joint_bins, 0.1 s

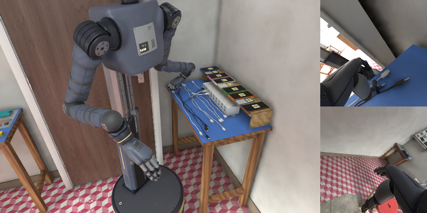R joints -28 13 17 131 29 -71 -14, 340 -300 209, 0 0 -100, 99 17 0, 96, tips 15 -12 123, 21 106 124, 4 106 125, -13 107 122, -28 104 102. L joints -25 10 71 68 7 -106 148, -106 508 26, -5 -5 -100, 69 72 -7, 7, tips 18 -31 107, 18 -63 108, 6 -43 74, -10 -40 66, -21 -39 60. Torso joints 927. Base. Camera 752 -673 830, -55 64 -54, 78 62 -5

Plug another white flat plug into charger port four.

128 128 128 128 128 128 128 255 128 128 128 128 128 128 128 128 128 128 128 128 128 128 128 128 130 130 122 129 130 129 20 128 128 128 128 128 128 128 128 128 128 128 128 128 128 128 128 128 128 128
